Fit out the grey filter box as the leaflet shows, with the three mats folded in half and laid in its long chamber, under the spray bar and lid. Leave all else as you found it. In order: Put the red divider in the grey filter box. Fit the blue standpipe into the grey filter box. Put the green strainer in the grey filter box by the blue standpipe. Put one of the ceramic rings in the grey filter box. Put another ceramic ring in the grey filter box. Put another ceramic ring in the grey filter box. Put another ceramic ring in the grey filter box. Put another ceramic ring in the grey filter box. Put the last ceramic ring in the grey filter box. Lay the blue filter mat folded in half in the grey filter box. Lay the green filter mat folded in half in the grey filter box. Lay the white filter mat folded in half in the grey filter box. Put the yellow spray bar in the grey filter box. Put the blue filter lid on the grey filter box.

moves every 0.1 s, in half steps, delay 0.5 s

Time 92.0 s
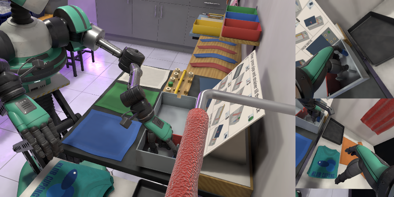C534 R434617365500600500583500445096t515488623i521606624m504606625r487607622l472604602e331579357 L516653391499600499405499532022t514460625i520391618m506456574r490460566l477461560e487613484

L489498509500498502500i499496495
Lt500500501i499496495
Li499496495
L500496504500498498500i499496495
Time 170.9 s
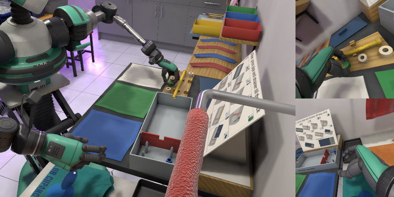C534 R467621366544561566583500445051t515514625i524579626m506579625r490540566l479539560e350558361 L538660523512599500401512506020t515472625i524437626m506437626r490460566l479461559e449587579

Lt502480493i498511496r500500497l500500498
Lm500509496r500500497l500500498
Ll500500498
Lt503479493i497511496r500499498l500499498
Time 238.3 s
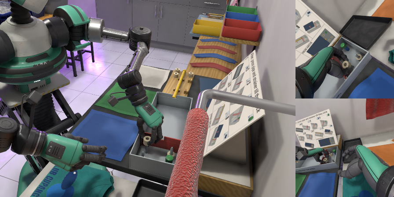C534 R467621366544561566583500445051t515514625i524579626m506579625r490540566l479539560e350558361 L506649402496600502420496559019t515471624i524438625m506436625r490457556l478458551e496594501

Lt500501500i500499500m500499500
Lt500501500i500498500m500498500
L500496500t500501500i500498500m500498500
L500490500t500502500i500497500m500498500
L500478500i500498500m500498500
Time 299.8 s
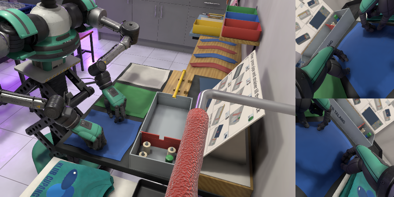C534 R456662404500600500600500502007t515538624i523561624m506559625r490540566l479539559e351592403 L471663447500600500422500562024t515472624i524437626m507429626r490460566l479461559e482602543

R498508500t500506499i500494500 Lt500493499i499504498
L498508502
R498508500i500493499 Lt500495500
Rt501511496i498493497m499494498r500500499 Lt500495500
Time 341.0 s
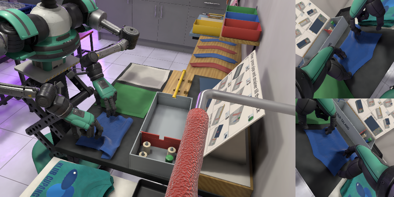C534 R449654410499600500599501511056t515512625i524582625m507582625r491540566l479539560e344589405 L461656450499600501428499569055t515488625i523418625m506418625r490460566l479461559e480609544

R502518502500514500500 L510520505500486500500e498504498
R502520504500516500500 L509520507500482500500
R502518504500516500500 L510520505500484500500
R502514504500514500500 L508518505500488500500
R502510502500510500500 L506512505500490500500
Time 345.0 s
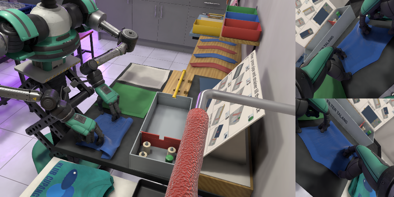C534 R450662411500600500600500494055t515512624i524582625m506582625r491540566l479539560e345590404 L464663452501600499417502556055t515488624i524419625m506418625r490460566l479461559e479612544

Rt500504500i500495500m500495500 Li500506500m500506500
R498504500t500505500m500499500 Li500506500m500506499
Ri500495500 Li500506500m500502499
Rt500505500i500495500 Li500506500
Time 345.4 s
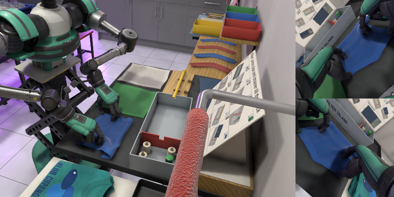C534 R450662411500600500600500494047t515516624i524577625m506580625r491540566l479539560e345590404 L464663452501600499417502556050t514488625i524424626m506422626r490460566l479461559e479612544

Rt500505500i500495500 Li500507500
Rt500506500i500494500 Li500507499
Rt500506500i500494500 Li499508499
Rt500507500i500493500 Li499508499
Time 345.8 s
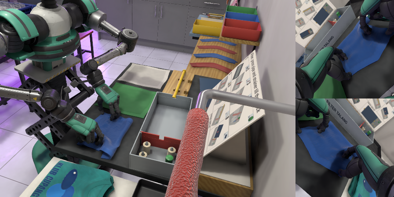C534 R450662411500600500600500494044t515518625i524573625m506579626r491540566l479539560e345590404 L464663452502600499417502556046t515489624i524430626m506424626r490460566l479461559e479612544

Rt500507499i500492499 Li499507499
Rt500508499i499497499 Li500508499
R498504500t500507499 Lt500497500i500503499
R498504500500500500500 Lt501491499i499505498m500503499r500500499l500500499
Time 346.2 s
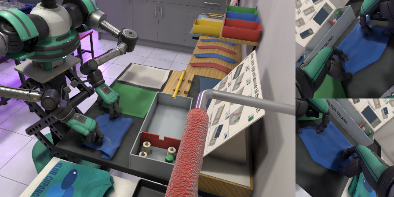C534 R450662411500600500600500494039t515521625i524570626m506580626r491540566l479539560e345590404 L464663452501600499417502556043t515488624i524436626m506425625r490460566l479461560e479612544

Rt500504500 Lt501485499i498507498m500506499r500500497l500500497
Rt500504500 Lt501482498i498509497m500507499
Rt500504500 Lt501484498i499508498m500506499r500500497l501500497
Rt500506500 Lt501488498i499507498m500506499r500500497
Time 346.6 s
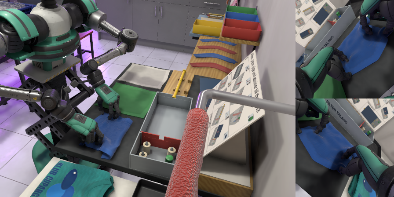C534 R450662411500600500600500494031t515527625i524567626m506579625r491540566l479539560e345590404 L464663452501600499417502556040t515488624i524440626m506425625r490460566l479461559e479612544

R500506498 L500506500t501491498i499506499m500506499l500500498
Rt500507499 Lt501493498i499505499m500506499r500500497l500500498
Rt500507498i500496499m500497499 Lt500493498i499506499m500505499l500500498
R500504498t501512496i500493498m500494499r499500498l500500498 L500506500t500493499r499499497l500499498
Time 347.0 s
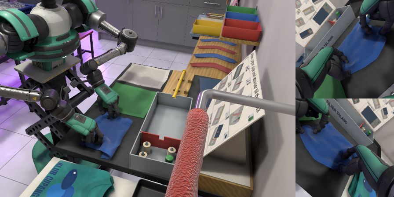C534 R450662411501600500600499494028t515530625i524568626m506579626r491540566l479539560e345590404 L464664452501600499417501556022t515476624i523447624m506431624r491460563l479461557e479613544

Rt501515494i499491497m500492498r500500497l501500497 Li499507498m499503500l500499498
R498504500t501513495i499492498r500500497 L500506502t501491498i499507498m499503500
Rr500500497l501501497 Lt501490498i499507497m500504500r500499499l500499499
Rt501506498r500500497 Li498507497l500499499
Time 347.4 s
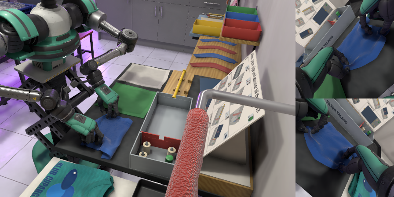C534 R450662411501600500600499494027t515532626i523568626m506579626r491540566l479539560e345590404 L464664452501600499417502556010t516469622i522451624m507437623r491460560l479461554e479613544

R500504500m500499500r500500497l500500498 Lt500489497m500503499r500499499
Rt502506498r500500497l500500498 Li498507497r500499499
Rm500499500l500500498 Lm500502500r500498499
Rr500501498l500501498
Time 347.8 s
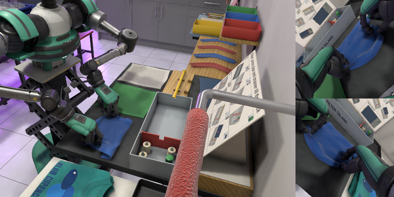C534 R450662411501600500600499494011t515543622i524564625m506572624r490540563l479539557e345590404 L464664452501600499417502556007t516469623i523453625m506441623r490460557l479460552e479613544

Rm500499500r500501498l500501498
Lt500489497m500503499
Rr499501499l500501499
Ri499493499
Rr499501499
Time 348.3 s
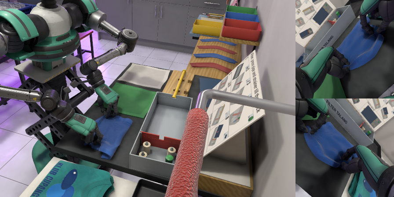C534 R450662411501600500600499494009t515543622i524564625m506571624r490540559l479540553e345590404 L464664452501600499417502556005t516468623i524453625m506443623r490458556l478459551e479613544

Rt501507498r500502499 L500504500
R498502500i499493498m500498500 L500498500
R498498500 L500494500
R498494500t502508497i499492498 L500492500
R498492500m500498500 L500490500t500489497
R500490500 L500490500
R500488500 L500488500
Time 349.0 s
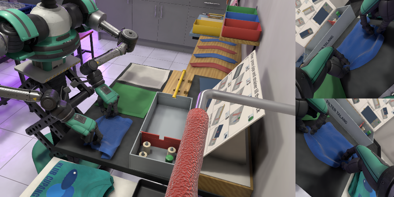C534 R450662411501600500600499494009t515544622i523563625m506571624r490543556l478542551e345590404 L464664452501600499417502556005t516468623i524453625m506443623r490457556l478459551e479613544

R500484500 L500486500t500489497
R500478500i499493498 L500478500
R500470500t501508497m500498499 L498470502
R500472500 L498472502
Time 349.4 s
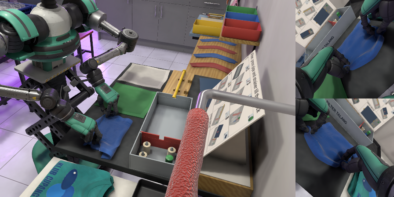C534 R449661411500600500600500494006t515545622i523562625m506569624r490543556l478542551e345590404 L464662452501600499417501556004t517468623i524453625m506444623r490457556l478459551e479612544

R500484500 Lt500489497
hold
hold
L500500500
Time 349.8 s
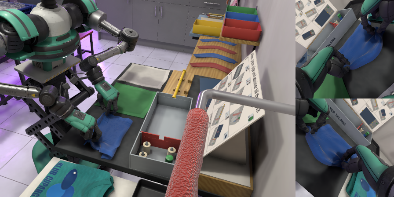C534 R449657410500600500600500494006t515545622i523562625m506569624r490543556l478542551e344589405 L464658452501600499417501556004t517468623i524453625m506444623r490457556l478459551e479611544

hold
R502492500 L502492500
R506480499 L506480499
R512462499 L510462497
R516446498502498500500 L513446495502502502500e508470497
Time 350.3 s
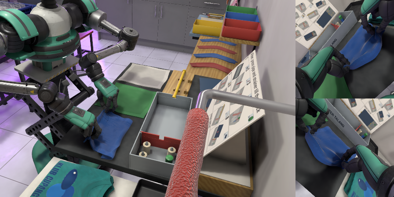C534 R450655410500600500600500494005t515545622i523562625m506568624r490543556l478542551e343589405 L464656452501600499417501556004t517468623i525453625m506444623r490457556l478459551e480610543

R520434498500496500500 L517434494
R522434498 L519432494500502500500
R524434498500498498500 L520434498500502498500
R526434501500498496500 L522434498498502496500
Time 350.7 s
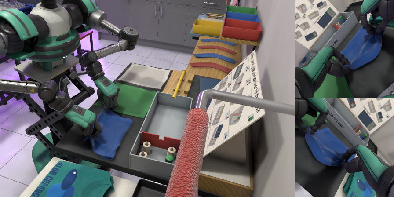C534 R450652410500600500600500494005t515545622i523562625m506568624r490543556l478542551e344589405 L465653452501600499417501556004t517468623i525453625m506444623r490457556l478459551e480609543

R526434501498498496500 L526434501499502494500
R528436503496498496500 L526434501499502494500
R528436503497500494500 L526436501499502494500e508462503
R528436503499500494500 L526436501499500494500t500489497
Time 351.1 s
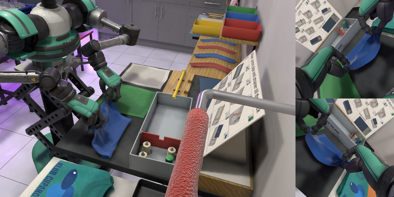C534 R455638410501600500600499496005t515545622i523562625m506568624r490543556l478542551e347588404 L469639450501600500418501557004t517468623i525453625m506444623r490457556l478459551e482602543

R524442502499500494500 L524442500499500494500
R518454500498498496500 L518454500498502496500
R512470501498498496500 L510470501
L504486500
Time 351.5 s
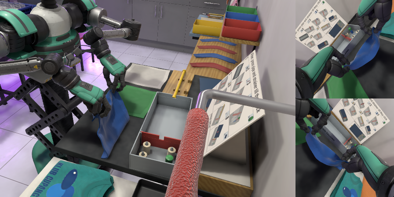C534 R460626410504600499600496497005t515545622i523562625m506568624r490543556l478542551e351588403 L473627450504600499418504558004t517468623i525453625m506444623r490457556l478459551e483598543

Lt500489497
hold
hold
Lm500502500
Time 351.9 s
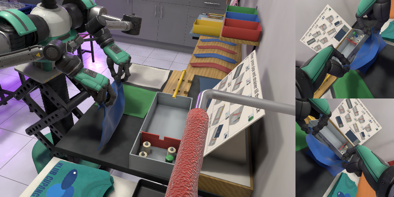C534 R465615410508600498600492498005t515545622i523562625m506568624r490543556l478542551e356588401 L478616450508600498419508558004t517467623i525452625m506444623r490457556l478459551e484591543

hold
hold
Lt500489497m500502499
hold
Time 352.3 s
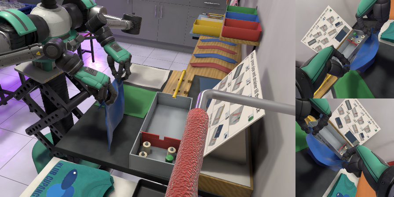C534 R465615410508600498600492498005t515545622i523562625m506568624r490543556l478542551e356588401 L478615450508600498419508558004t517467624i525452625m506444623r490457556l478459551e484591543

hold
hold
Lm499502499
hold
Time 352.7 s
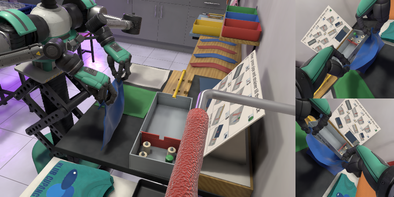C534 R465615410508600498600492498005t515545622i523562625m506568624r490543556l478542551e356588401 L478616450508600498419508558003t517467624i525452625m506445624r490457556l478459551e484591543

hold
hold
hold
hold
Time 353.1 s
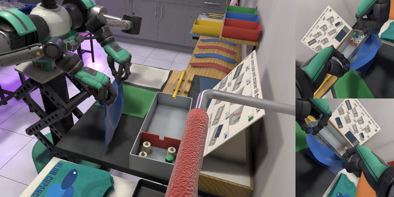C534 R465615410508600498600492498005t515545622i523562625m506568624r490543556l478542551e356588401 L478616450508600498419508558003t517467624i525452625m506445623r490457556l478459551e484591543

hold
hold
hold
hold
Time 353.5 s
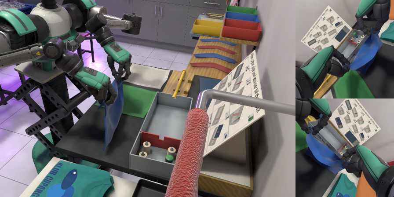C534 R465615410508600498600492498005t515545622i523562625m506568624r490543556l478542551e356588401 L478616450508600498419508558003t517467624i525452625m506445623r490457556l478459551e484591543

hold
hold
hold
hold
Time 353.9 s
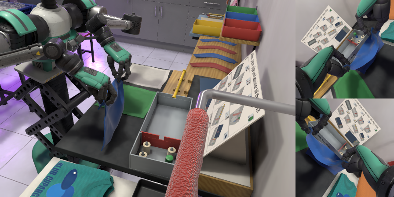C534 R465615410508600498600492498005t515545622i523562625m506568624r490543556l478542551e356588401 L478616450508600498419508558003t517467624i525452625m506445623r490457556l478459551e484591543

hold
hold
hold
hold
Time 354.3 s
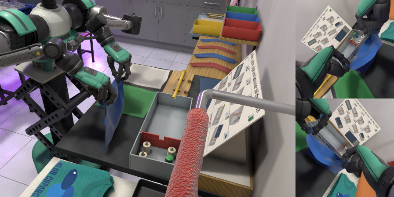C534 R465615410508600498600492498005t515545622i523562625m506568624r490543556l478542551e356588401 L478616450508600498419508558003t517467624i525452625m506445623r490457556l478459551e484591543

R505490507 L505490507
R511478511 L511478513498498498500
R520464520e528492497 L518464520
R526456525498498498500 L522458524500498498500
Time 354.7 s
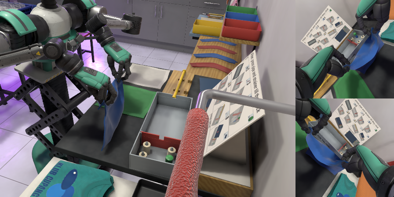C534 R465615410508600498600492498005t515545622i523562625m506568624r490543556l478542551e356588401 L478616450508600498419508558003t517467624i525452625m506445623r490457556l478459551e484591543

R529452527498496498500 L525452527500498498500e510466525
R529458527 L527458529500496498500e513462531
R536460526500498498500e550492499 L534460525e511466529
R542462524 L538462524e507476527
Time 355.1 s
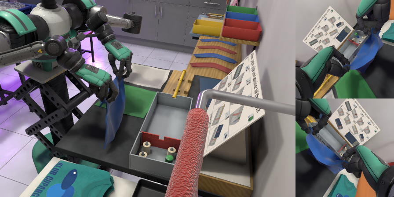C534 R466612412508600498600492498005t515545622i523562625m506568624r490543556l478542551e358589401 L479613452509600497419509558003t517467624i525452625m506445623r490457556l478459551e484590544

R546470523498498498500 L542468522500498498500
R548474521498498498500 L548472523
R550476521498498496500 L550476521498498498500
R552478521 L550476521498498498500
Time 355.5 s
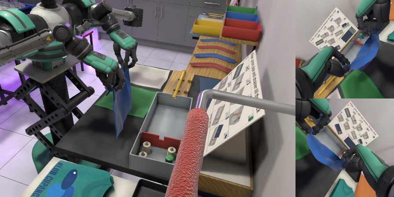C534 R472603417509600498600491499005t515545622i523562625m506568624r490543556l478542551e367588400 L485604457510599497418510556003t517467624i525452625m506445623r490457556l478459551e486584549

R552478519500498498500 L550476521
R553478517498498498500 L550478519500498496500
R553480513498498496500 L553482513498498496500
R553484509498498496500 L554486505498498496500
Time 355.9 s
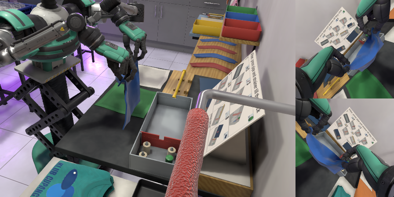C534 R482597421511599497599489501005t515545622i523562625m506568624r490543556l478542551e378586401 L494598462511599497417511555003t516467624i525452625m506445623r490457556l478459551e488580555

R554490499498498496500 L555490497
R555496493498500496500 L553496491498500496500
R551504489498500496500 L549504489498500496500
R545512488498500496500 L543512488498500496500
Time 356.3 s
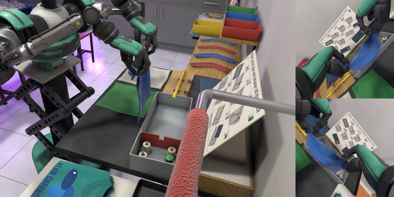C534 R494592425512599497599488502005t515545622i523562625m506568624r490543556l478542551e392584404 L506593466513599497417513554003t516467624i525452625m506445623r490457556l478459551e489579560

R533524491 L531524491
R521536494500500496500e500510500 L519536494
R508548499 L508548499
R500552500 L500552500
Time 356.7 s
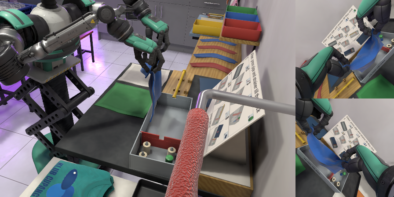C534 R504591424514599496599486503005t515545622i523562625m506568624r490543556l478542551e399583407 L516592465515599496417515554003t516467624i525452625m506445623r490457556l478459551e489579560

R496548502 L496548502500500498500
R498534502 L498534502
R498518502 L500518502
hold
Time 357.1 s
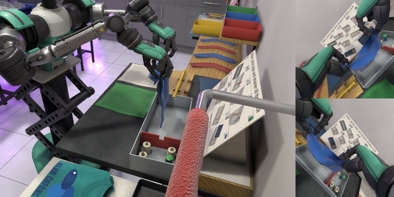C534 R511598423517599496599484503005t515545622i523562625m506568624r490543556l478542551e403585409 L522599463516599496417516553003t516467624i525452625m506445623r490457556l478459551e489583559

hold
L498498500
hold
hold
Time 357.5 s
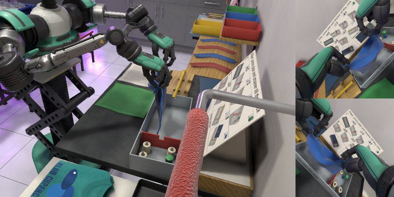C534 R511606423517599496599483503005t515545622i523562625m506568624r490543556l478542551e401588408 L522606463517598496417517553003t516467624i525452625m506445623r490457556l478459551e489586561

hold
hold
hold
hold
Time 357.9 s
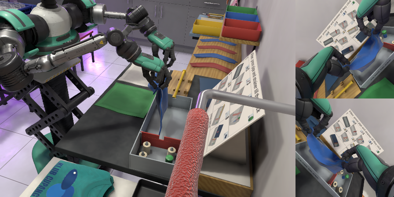C534 R511606423517598496599483503005t515545622i523562625m506568624r490543556l478542551e401589408 L522607463517598496417517553003t516467624i525452625m506445623r490457556l478459551e489587561

hold
hold
hold
hold
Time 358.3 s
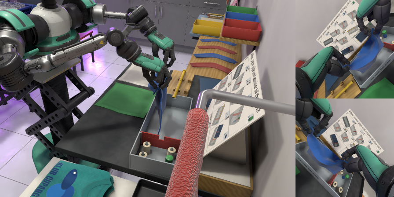C534 R511606423517599496599483503005t515545622i523562625m506568624r490543556l478542551e401589408 L522607463517598496417517553003t516467624i525452625m506445623r490457556l478459551e489587561

hold
R496502502 L496500502
R492506503 L494502503
R487510505 L489506505
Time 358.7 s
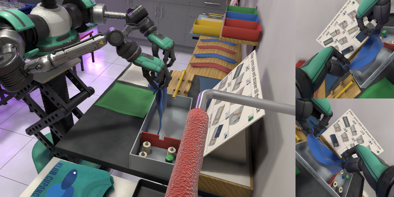C534 R511606423517599496599483503005t515545622i523562625m506568624r490543556l478542551e401589408 L522607463517598496417517553003t516467624i525452625m506445623r490457556l478459551e489587561

R483512506 L485506507
R481514508 L483506506
R479514508 L483506506
R481514508 L485508507
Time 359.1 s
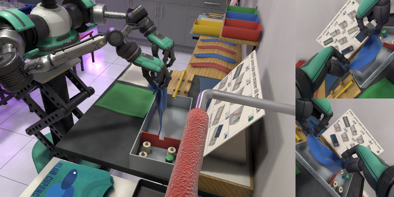C534 R510606423517599496599483503005t515545622i523562625m506568624r490543556l478542551e400589407 L521607463517598496417517553003t516467624i525452625m506445623r490457556l478459551e489587561

R481514506 L485508509
R481514506 L487508507
R483516506 L487508505
R487518507 L492510503
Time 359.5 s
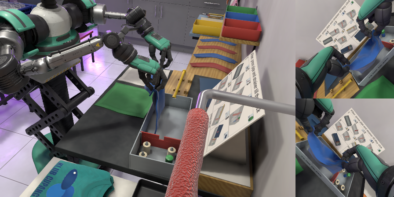C534 R507609424517598496599483503005t515545622i523562625m506568624r490543556l478542551e398590406 L519608465517598496417517553003t516467624i525452625m506445623r490457556l478459551e489588562

R492520503 L494514503
R496518502 L498514502
R498514500 L500510500
L500504500
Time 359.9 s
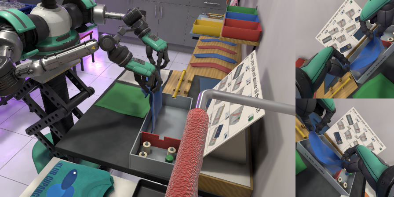C534 R503613426517598496599483503005t515545622i523562625m506568624r490543556l478542551e393592405 L515610466517598496417517553003t516467624i525452625m506445623r490457556l478459551e490589564

hold
hold
hold
hold
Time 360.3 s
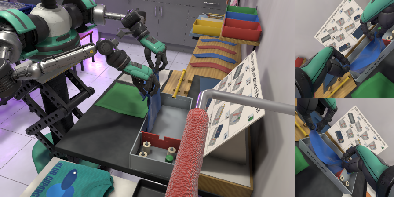C534 R502616426517598496599483503005t515545622i523562625m506568624r490543556l478542551e392593404 L515613466517598496417517553003t516467624i525452625m506445623r490457556l478459551e490590564

hold
hold
hold
hold
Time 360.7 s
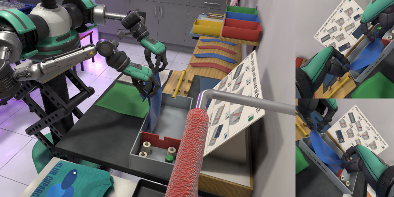C534 R502617426517598496599483503005t515545622i523562625m506568624r490543556l478542551e391593404 L515613466517598496417517553003t516467624i525452625m506445623r490457556l478459551e490591565

hold
hold
hold
hold
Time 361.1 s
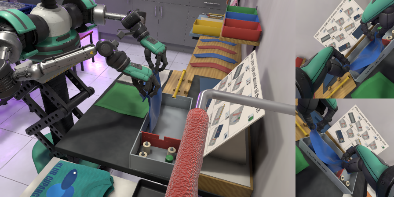C534 R502617426517599496599483503005t515545622i523562625m506568624r490543556l478542551e391593404 L515613466517598496417517553003t516467624i525452625m506445623r490457556l478459551e490591565

hold
hold
hold
hold
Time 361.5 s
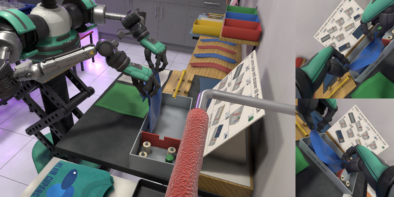C534 R502617426517598496599483503005t515545622i523562625m506568624r490543556l478542551e391593404 L515613466517598496417517553003t516467624i525452625m506445623r490457556l478459551e490591565

hold
hold
hold
R504504500 L504504498
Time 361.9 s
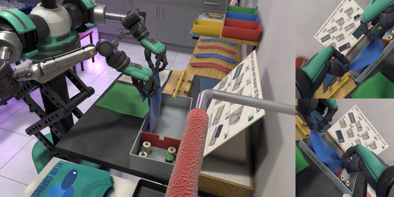C534 R502617426517598496599483503005t515545622i523562625m506568624r490543556l478542551e391593404 L515613466517598496417517553003t516467624i525452625m506445623r490457556l478459551e490591565

R512510497 L510508497
R520516496 L519516496
R525520494 L525520494
R527522495 L527522493
